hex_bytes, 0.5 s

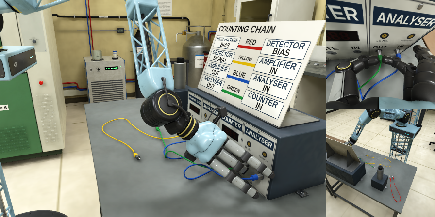R 211 365 558, 78 62 5, 18 -15 -97, 6, tips 0 -16 157, 30 95 176, 0 13 162, -30 95 176. Camera 418, 0 33 94, 100 0 0

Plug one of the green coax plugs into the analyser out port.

7C78067BC800800800F7280074D8578008008008009398CC800800800
